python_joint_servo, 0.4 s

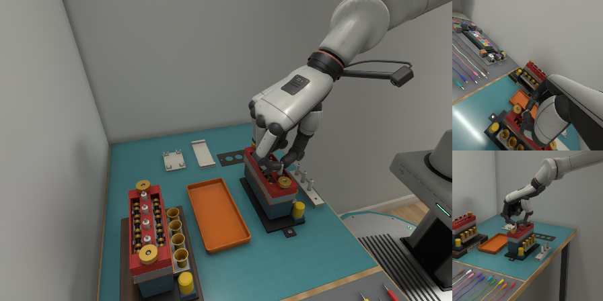R joints -3 8 103 12 37 -41, 679 102 134, 6 2 -100, 93 35 6, 0, tips 24 53 154, 26 78 156, 9 64 89, -15 60 80, -31 59 73. Torso joints 415. Base. Camera 845 469 462, -13 -80 -59, -99 16 1
arm.servo_j([-0.060, 0.145, 1.792, 0.210, 0.640, -0.721])
arm.gripper.move(0.000)
arm.move_thumb(0.024, 0.053, 0.154)
arm.move_index(0.026, 0.078, 0.156)
arm.move_middle(0.009, 0.064, 0.089)
arm.move_ring(-0.015, 0.060, 0.080)
arm.move_little(-0.031, 0.059, 0.073)
torso.move(0.415)
base.move(0.000, 0.000, 0.000)

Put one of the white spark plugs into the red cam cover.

arm.servo_j([-0.061, 0.151, 1.813, 0.235, 0.610, -0.732])
arm.move_thumb(0.026, 0.064, 0.149)
arm.move_index(0.028, 0.067, 0.150)
arm.move_little(-0.030, 0.059, 0.072)
